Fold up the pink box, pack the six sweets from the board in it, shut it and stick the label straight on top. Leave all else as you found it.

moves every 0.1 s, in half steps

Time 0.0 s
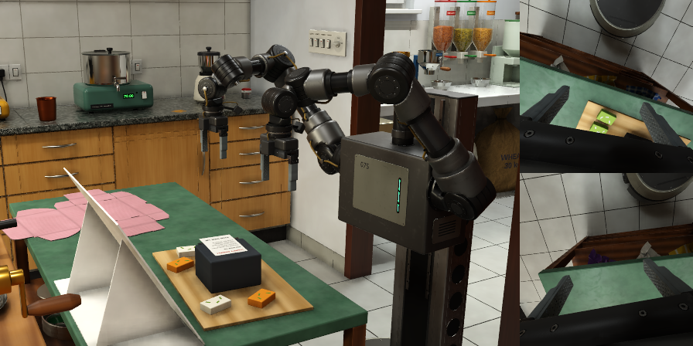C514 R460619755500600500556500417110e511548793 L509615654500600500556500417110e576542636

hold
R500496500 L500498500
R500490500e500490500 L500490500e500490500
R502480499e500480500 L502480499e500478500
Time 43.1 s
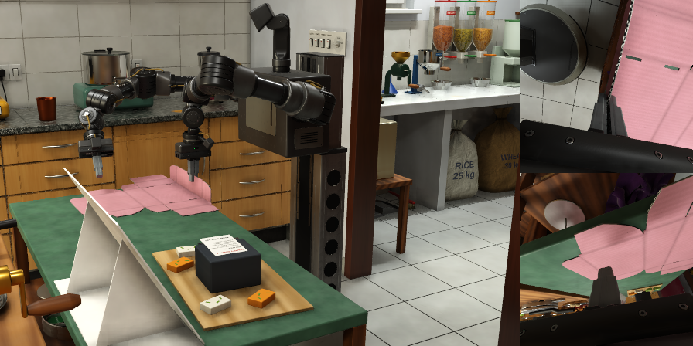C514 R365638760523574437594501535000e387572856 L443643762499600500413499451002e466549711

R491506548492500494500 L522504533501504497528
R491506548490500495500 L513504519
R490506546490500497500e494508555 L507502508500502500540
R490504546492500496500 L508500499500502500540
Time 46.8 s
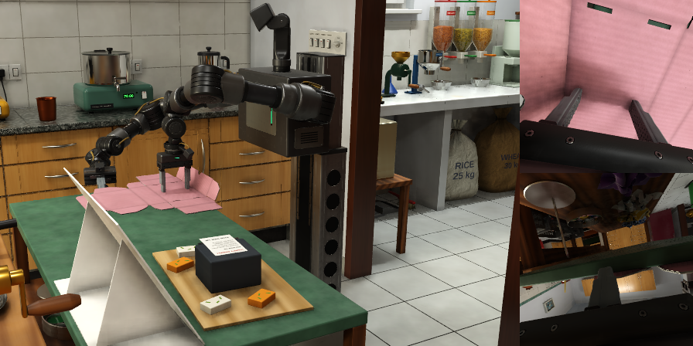C514 R363657775528524407596500529000e391610881 L426653768500600500412500452074e458557722

R516486467469500496500
R507470485466500501500
R501470497470500504500
R502480499474498505500
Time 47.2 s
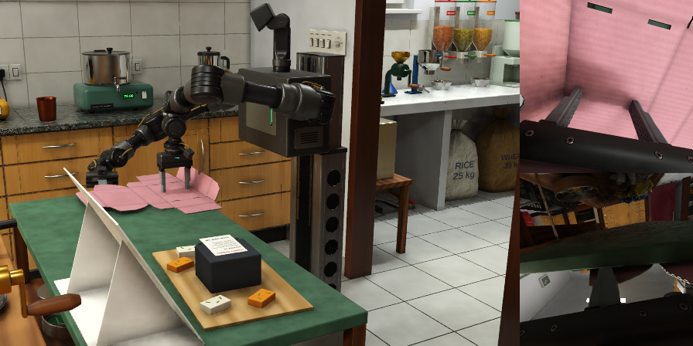C514 R365652771528503404596506528000e395620879 L426653768500600500412500452074e458557722

R504484499477498506500
R504484499477498506500
R507484496474498509500
R510482492469496513500
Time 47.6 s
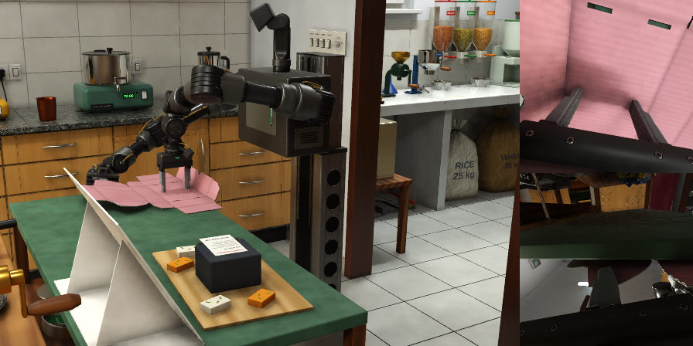C514 R366649771530488405595516528000e398625876 L426653768500600500412500452074e458557722

R511488490477496512500
R512488485487496513500
R512488485493496511500
R512490485495494510500
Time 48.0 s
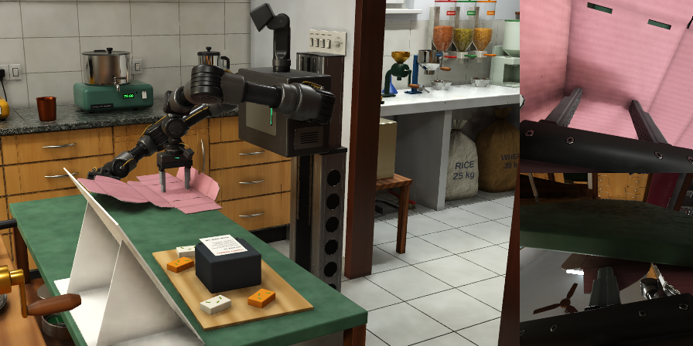C514 R368646769534480408592528528000e399627871 L426653768500600500412500452074e458557722

R512494485497492510500
R511494483497492510500
R512496481498492507500
R514496480500490506500
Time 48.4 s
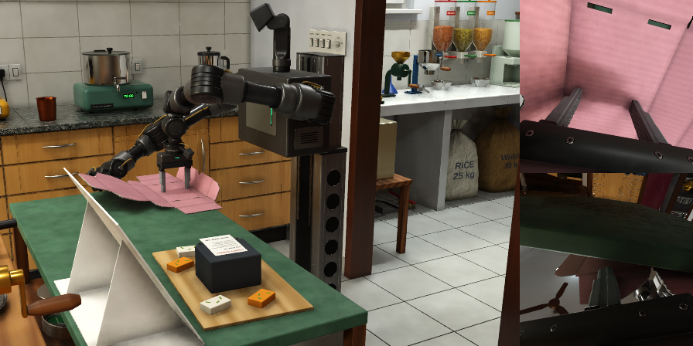C514 R371645766540480411588534532000e398626867 L426653768500600500412500452074e458557722

R516494478504490507500
R517492477507490508500
R519488487513492506500
R521484495518492502500 L500516500
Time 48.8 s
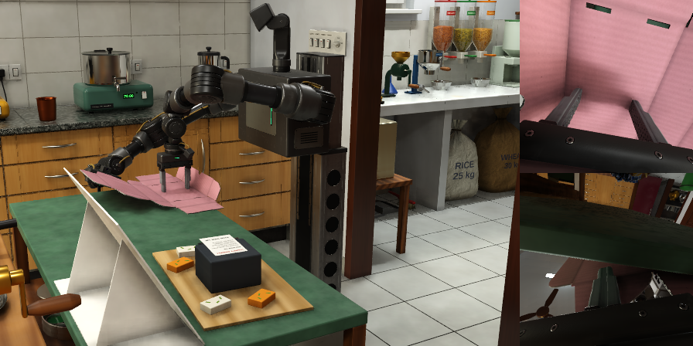C514 R374644763547487413584537540000e396621864 L427653768500600500412500452074e458557722

R521484499521494499500
R523484500523494499500
R521482505529492498500
R521478512535488496500
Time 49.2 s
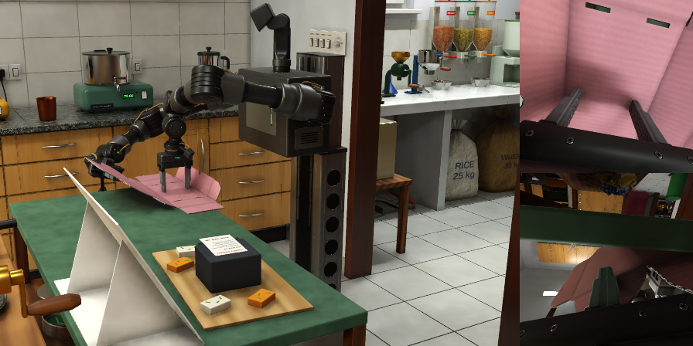C514 R378640763551501414582529549000e391611870 L427653768500600500412500452074e458557722

R522478516539484495500
R524478515537484496500
R526478514531486498500
R529480517527488499500
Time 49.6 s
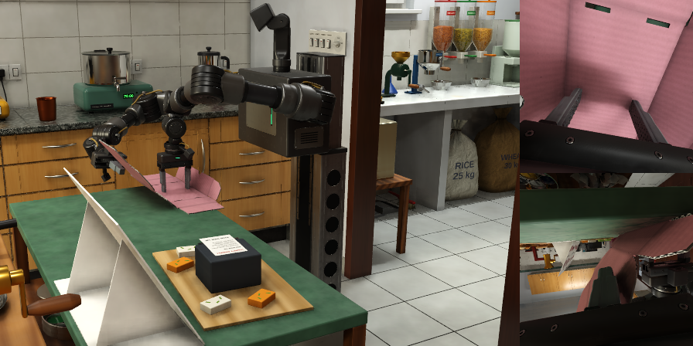C514 R384635766559520422577513562000e387597872 L427653768500600500412500452074e458557722

R531482517523488499500e492442503
R534482518521490499500
R544484523519492500500
R555488530515496501500
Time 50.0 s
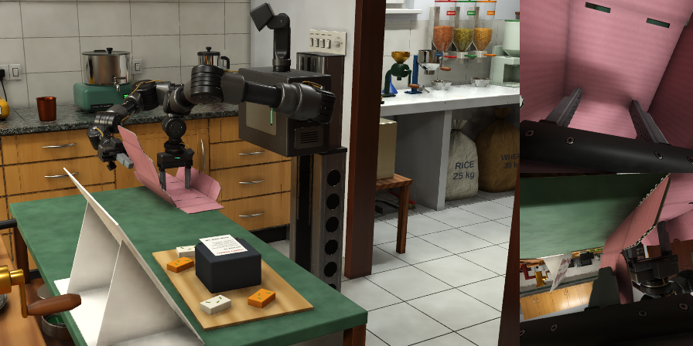C514 R391632770564531430573503568000e386586874 L427653768500600500412500452074e458557722

R552496529
R539504522504500499500
R518506511
R506506504
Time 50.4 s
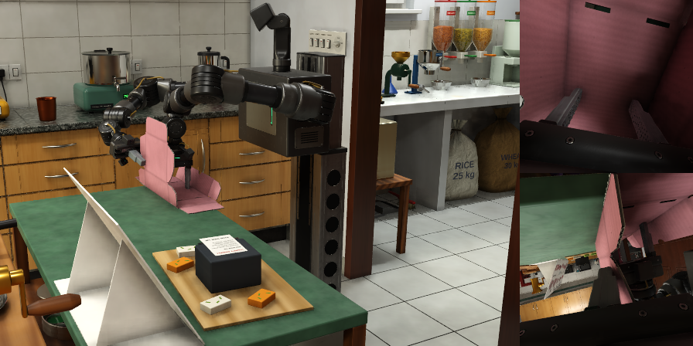C514 R399631775564534431573500568000e386584881 L427653768500600500412500452074e458557722

hold
hold
hold
R466514482
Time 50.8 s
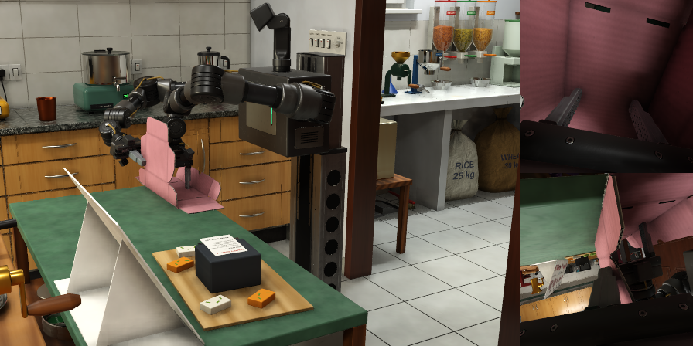C514 R399631775565534432573500569000e386584881 L427653768500600500412500452074e458557722

R434524463500502500500
R415532451500510500500
R413534452501518502500
R407542450501526502500
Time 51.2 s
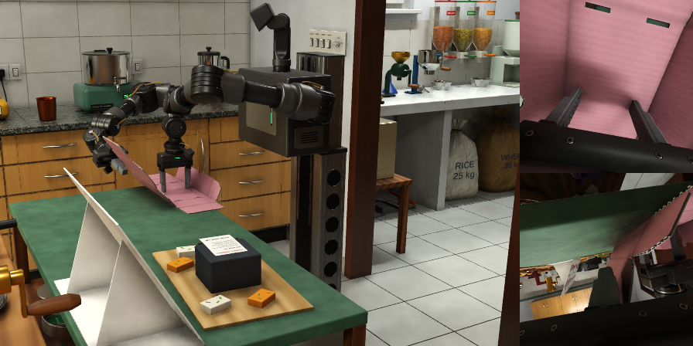C514 R383638766559534427578500563000e386589869 L427653768500600500412500452074e458557722

R409546451500528500500 L500512500500500500510
R438534466500520500500 L500496500
R473514484 L502480495
L517472464505500502500e529476454
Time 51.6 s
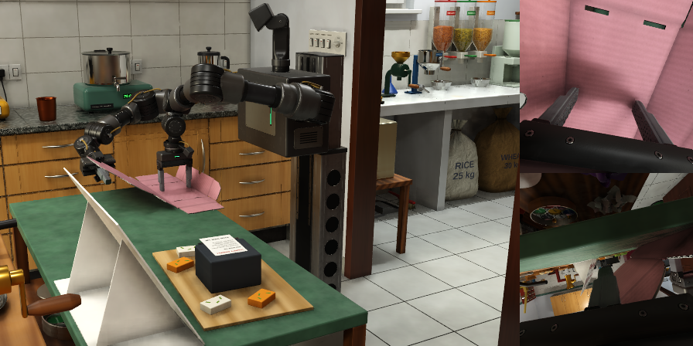C514 R372643760551534421584500554000e387595861 L426652767500600500412500452084e459556722

R500498500 L534474433509500507500e552480410
L543482411513500508500e569488387
L544488407513500506500
L543492409513500506500
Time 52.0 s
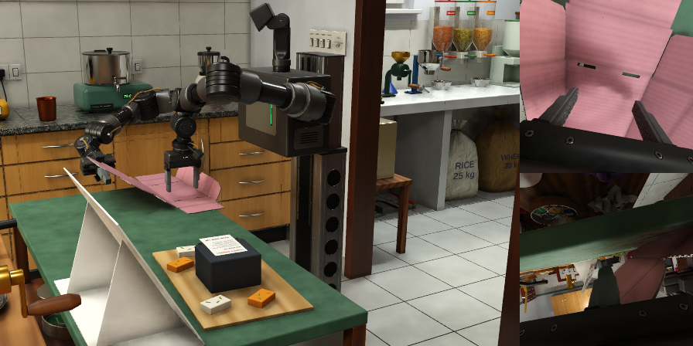C514 R372643760550534421584500554000e387595861 L435647749495600508412500452084e471553702

L544496413513502506500
L545502415513502506500
L546508412510500505500e595518419
L539510423510500505500e586514437
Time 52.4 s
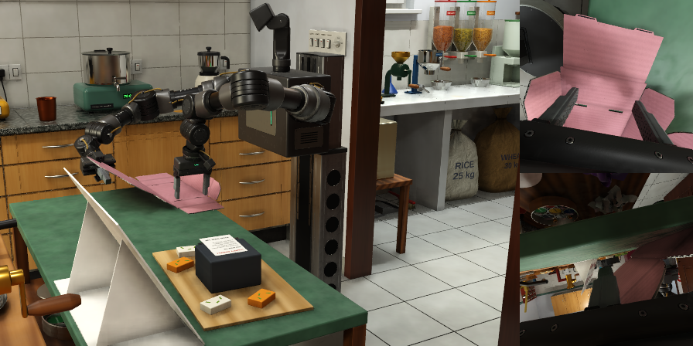C514 R372643760550534421584500553000e387595861 L444648731490598517412500453084e490556682

L530510441510500505500
L518514466508500504500
L508522487
L500522500
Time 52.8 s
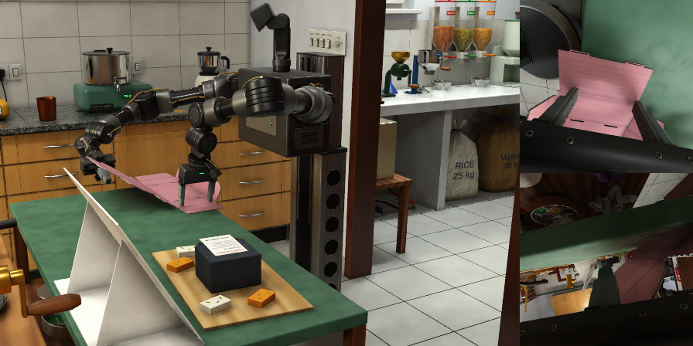C514 R372643760550534421584500553000e387595861 L447651725488597521412500453084e500560675

R501498502 L499520503
R508482506500496500500 L498514501
R518462509500492500500 L500514500
R531448517500486500500 L500516500
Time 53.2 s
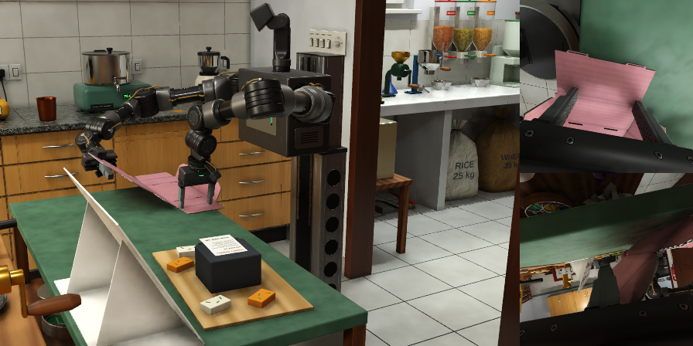C514 R375638761553534422582500557000e387592862 L447652725488597521412500453084e500562675

R544444523500482500500
R557450531500480500500
R565458535500482500500e494462544
R572470538499486498500e497468554
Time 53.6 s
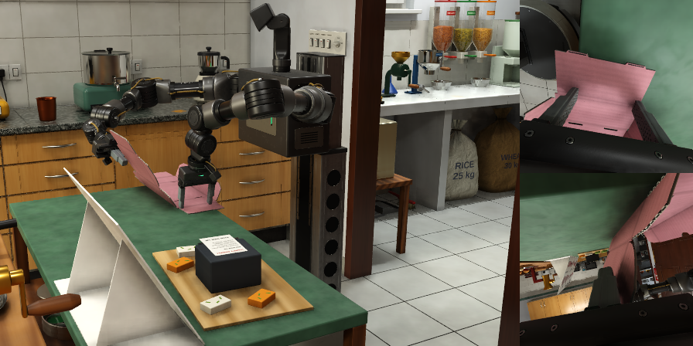C514 R387628768562534430575501566000e386584870 L447652725489597521412500453084e500562675

R578482543502490499500
R579500545506496504500
R578514543512498511500
R572530538520498516500
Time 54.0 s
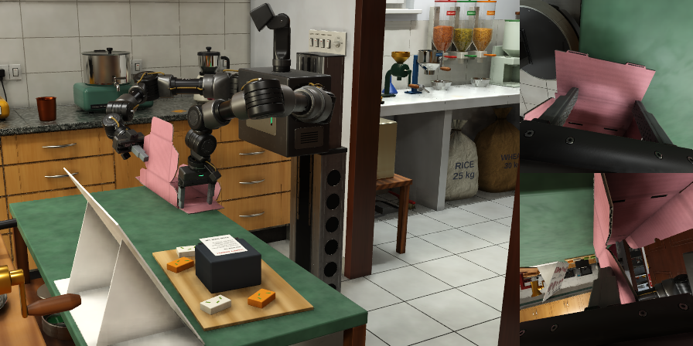C514 R403628777562541433573500568000e386579883 L447652725489597521412500453084e500562675

R562540532527500522500
R551548525527504524500
R538546519525510523500
R525538512520512516500
